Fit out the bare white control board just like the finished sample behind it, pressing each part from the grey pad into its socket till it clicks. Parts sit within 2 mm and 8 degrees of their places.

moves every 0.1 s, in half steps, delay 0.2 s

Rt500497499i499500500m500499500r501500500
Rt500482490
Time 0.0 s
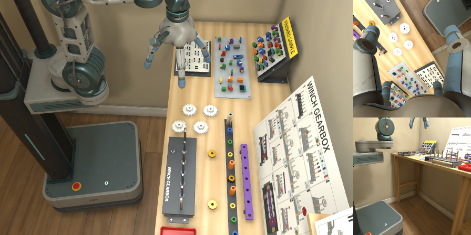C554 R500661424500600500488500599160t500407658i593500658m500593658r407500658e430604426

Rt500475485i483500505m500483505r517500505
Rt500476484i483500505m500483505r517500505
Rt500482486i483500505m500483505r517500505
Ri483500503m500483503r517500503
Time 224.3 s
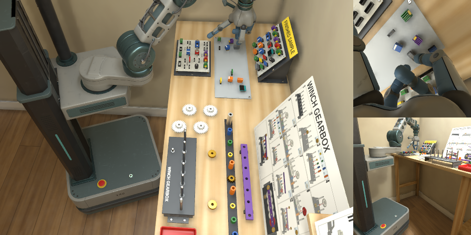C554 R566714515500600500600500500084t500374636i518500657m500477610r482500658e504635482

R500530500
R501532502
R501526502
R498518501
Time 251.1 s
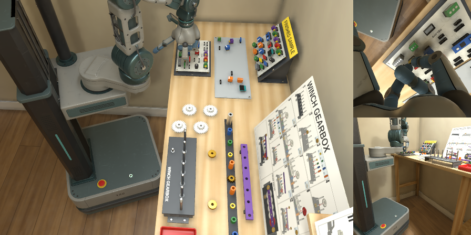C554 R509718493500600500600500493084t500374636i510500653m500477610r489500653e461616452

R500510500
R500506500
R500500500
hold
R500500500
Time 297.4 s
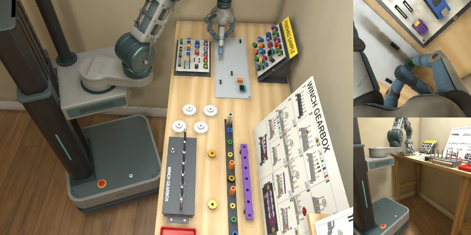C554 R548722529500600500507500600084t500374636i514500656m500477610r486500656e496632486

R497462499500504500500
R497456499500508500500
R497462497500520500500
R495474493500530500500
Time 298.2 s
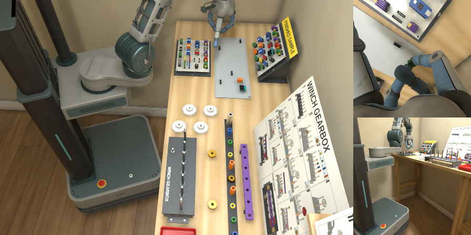C554 R547711527500600500531500595084t500374636i514500656m500477610r486500656e492629482

R491500493500536500500
R492498492500536500500
R494500492498536501500
R492500492498536501500
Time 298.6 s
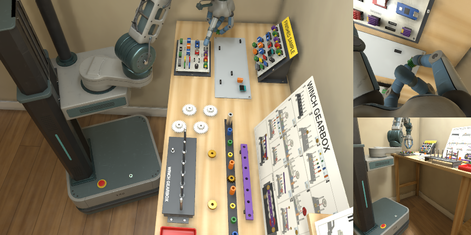C554 R545711526500600500557499582084t500374636i514500656m500477610r486500656e491627481

R492500492501536502500
R492498492502536499500
R494500492500536500500
R493500494500536500500
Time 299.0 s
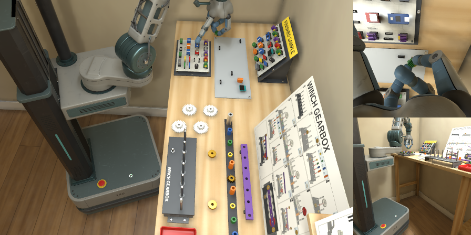C554 R544711524500600500577500564084t500374636i514500656m500477610r486500656e489626480

R492500492500536500500
R494500492500536500500
R494500492501536502500
R495500493501536502500
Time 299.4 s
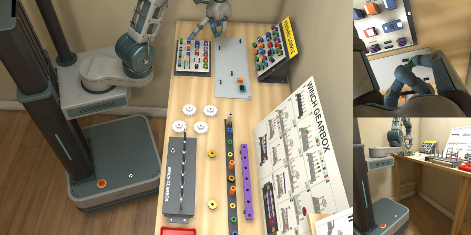C554 R542711522500600500592500540084t500374636i514500656m500477610r486500656e488625479

R492500492500536500500
R491500493500536500500
R493498494500538500500
R494500492500538500500
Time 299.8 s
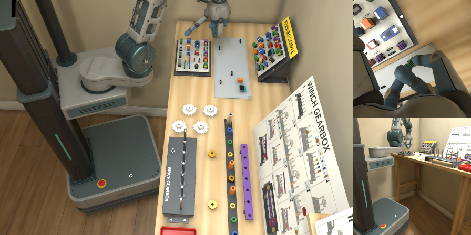C554 R541711521500600500599500513084t500374636i514500656m500477610r486500656e486624478

R492500492500536500500
R492500492500536500500
R492500492500536500500
R494500492500536500500
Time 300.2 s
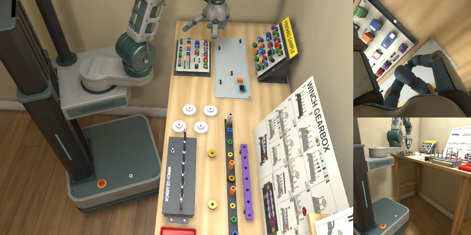C554 R539711519500600500599500485084t500374636i514500656m500477610r486500656e485623477

R494498492500536500500
R493498494500536500500
R493500494500536500500e497500493
R492500492500536500500
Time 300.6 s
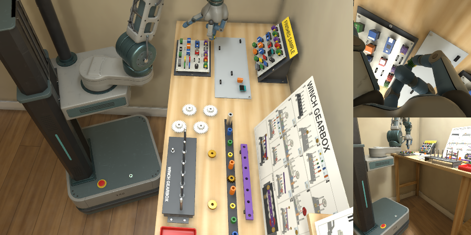C554 R538711518500600500591500458084t500374636i514500656m500477610r486500656e483622476

R494500490501536502500
R492500492501536502500
R492500492500538500500
R492500492500538500500
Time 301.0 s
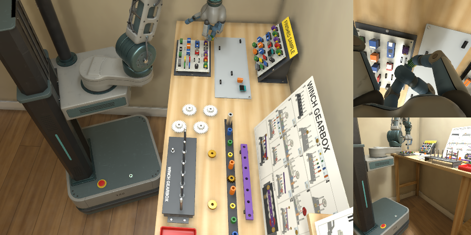C554 R536711516500600500576500435084t500374636i514500656m500477610r486500656e482621475

R492500492498536501500
R493500494500536500500
R492500492500536500500
R494500492500536500500
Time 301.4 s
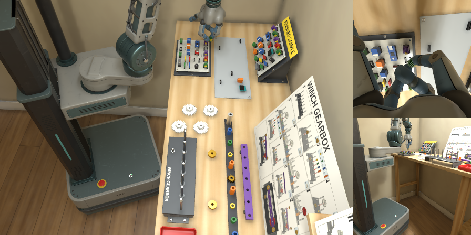C554 R535711514500600500555500416084t500374636i514500656m500477610r486500656e480620474

R495498493500536500500
R492500492500536500500
R492500492500536500500
R492500492500536500500
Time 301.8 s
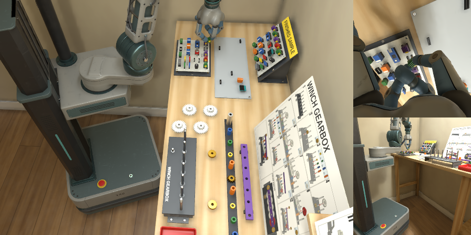C554 R533711513500600500529500404084t500374636i514500656m500477610r486500656e478619474

R492502492500536500500
R495506493500534500500
R496516495500524500500
R497524499500512500500
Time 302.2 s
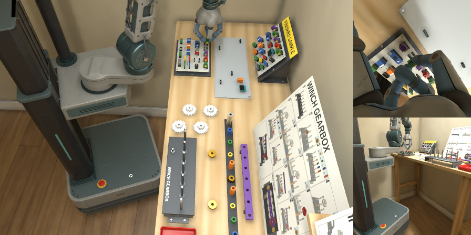C554 R532711511500600500502500400084t500374636i514500656m500477610r486500656e476619473

R497524499
R500518500500502500500
R499510498
hold
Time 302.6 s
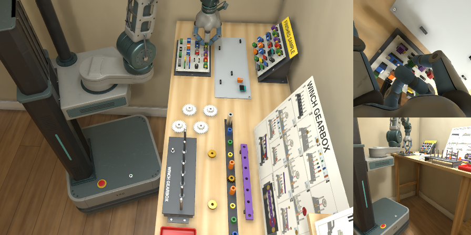C554 R531716511500600500493500400084t500374636i514500656m500477610r486500656e478619474

R500500500
hold
hold
R500504500
R500510500
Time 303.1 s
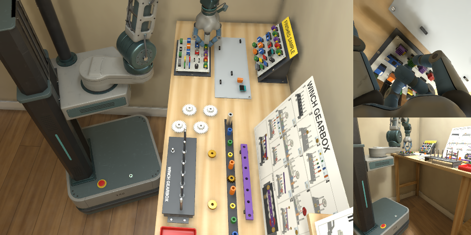C554 R531717511500600500493500400084t500374636i514500656m500477610r486500656e478619474

R500512500
R500512500
R500512500
R500514500
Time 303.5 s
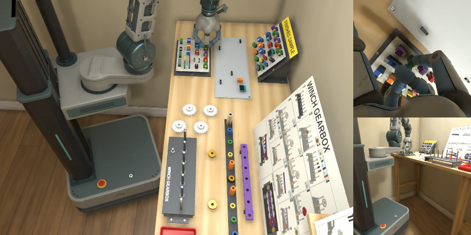C554 R531719511500600500493500400084t500374636i514500656m500477610r486500656e479620475

R500518500
R499522498
R499520498
R499512498
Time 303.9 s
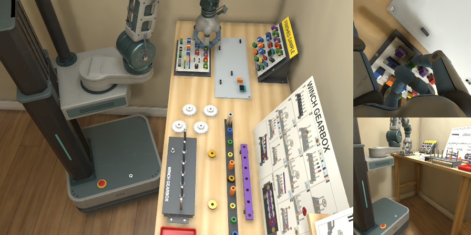C554 R531721511501600500493500400084t500374636i514500656m500477610r487500656e479620475

R499502498
R499492498
R499492498e501500491
hold
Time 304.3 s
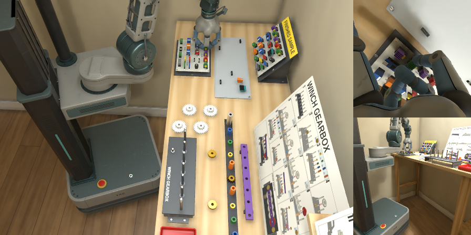C554 R531720511500600500493500400084t500374636i514500656m500477610r486500656e479620475

hold
hold
Ri507500500r493500500
hold
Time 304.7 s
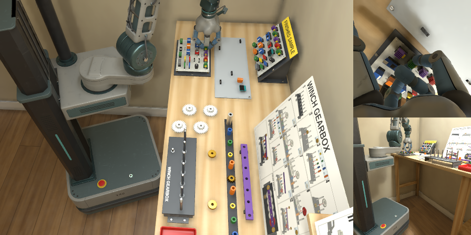C554 R531720511500600500493500400084t500374636i514500656m500477610r486500656e479620474

hold
Ri506500500r494500500
Ri502500501r498500501
Ri500500501r500500501
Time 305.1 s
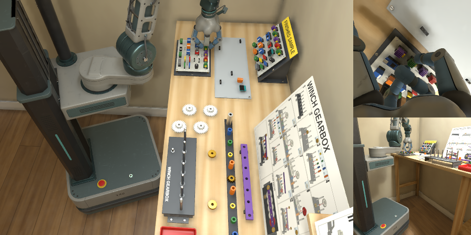C554 R531719511500600500493500400084t500374636i520500656m500477610r480500656e479620474

Ri498500501
hold
Rr501500501
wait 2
R500490500
R500478500
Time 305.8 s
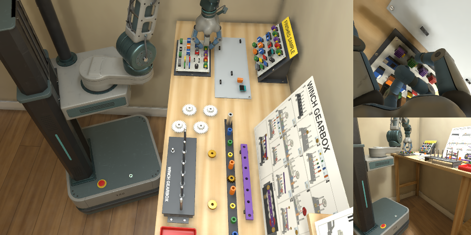C554 R531720511500600500493500400084t500374636i520500657m500477610r480500658e479620474

R500470500
R501468497
R511476485
R523486467
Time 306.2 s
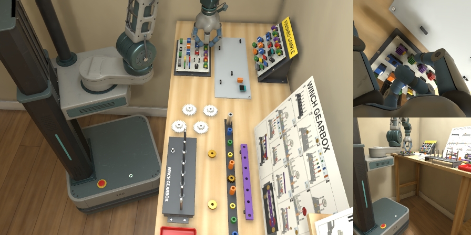C554 R531715511500600500493500400084t500374636i520500657m500477610r480500658e477619473

R540496444500502500500
R552500426500504500500
R563500411
R568500402500502500500
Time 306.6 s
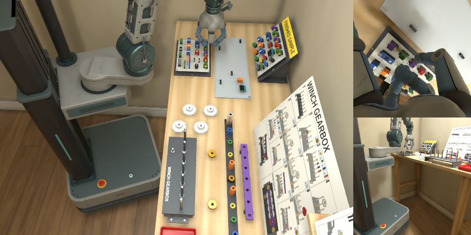C554 R538712502500600500492500400084t500374636i520500657m500477610r480500658e480619469

R569500400500504500500
R570500402
R563504411499504498500
R555508423
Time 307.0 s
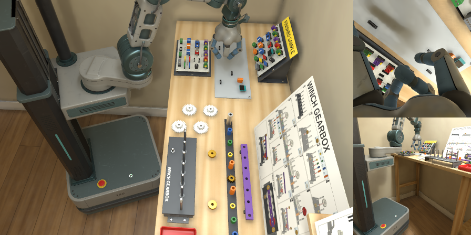C554 R552712481500600501490501401084t500374636i520500657m500477610r480500658e488622462

R539510443
R526512463
R512508482
hold
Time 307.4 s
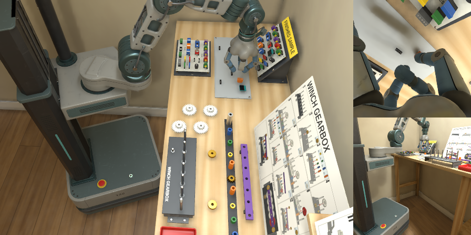C554 R562714466500600501488501401084t500374636i520500657m500477610r480500658e495626457

R500500500500502500500
hold
hold
Ri504500501r496500500
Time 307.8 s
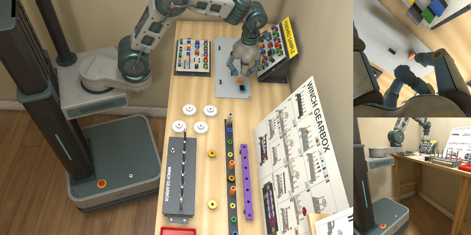C554 R563715464500600501487500401084t500374636i520500657m500477610r480500658e496626457

hold
hold
Ri502500500
hold
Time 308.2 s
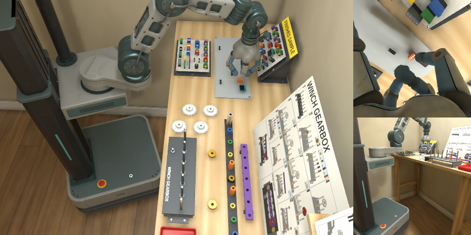C554 R563715464500600500487500401084t500374636i523500658m500477610r477500658e495626457

hold
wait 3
R501510502
R501520502500502500500
R501530502e509508496
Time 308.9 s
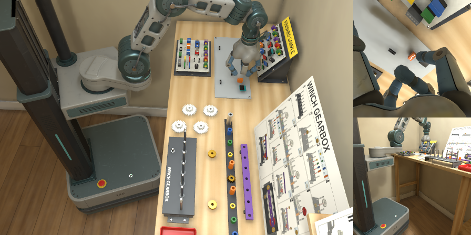C554 R564715464500600500487500401084t500374636i524500658m500477610r476500658e496626457

R500532500500502500500e510508494
R502526499
R500518500
R500510500
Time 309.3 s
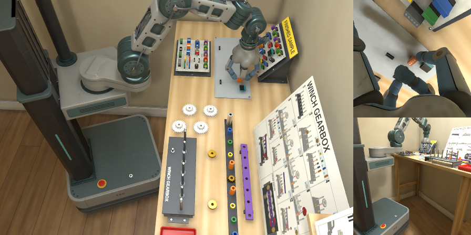C554 R564722464500600500486500401084t500374636i524500658m500477610r476500658e498628457

hold
hold
Ri493500501r507500501
Ri485500493r515500493
Ri485500493r515500493
